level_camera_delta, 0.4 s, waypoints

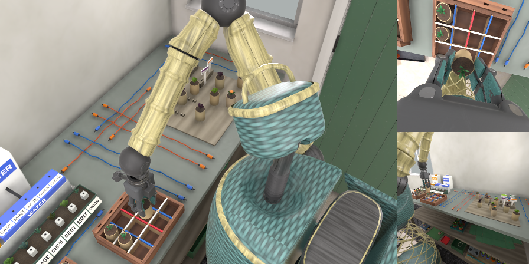R -171 1050 625, 0 100 0, 56 0 83, 44. Base. Camera 2060, 0 75 67, 100 -1 0

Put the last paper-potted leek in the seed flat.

R482544423499499500498 B500500500
